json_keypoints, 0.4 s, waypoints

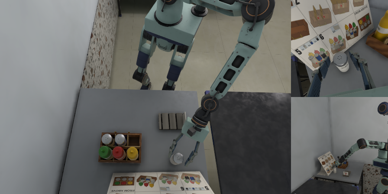R 630 325 99, 76 -3 -64, -3 -100 0, 69. Base. Camera 759 194 872, -39 -16 -91, -43 90 3
{"arm": {"points": [538.5, 328.5, 176.6, 631.8, 369.6, 99.2, 628.7, 280.6, 99.5]}, "base": [0.0, 0.0, 0.000]}

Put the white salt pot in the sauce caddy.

{"arm": {"points": [538.5, 328.3, 176.5, 631.3, 355.6, 99.3, 629.2, 294.3, 99.4]}, "base": [-0.2, -0.1, 0.000]}
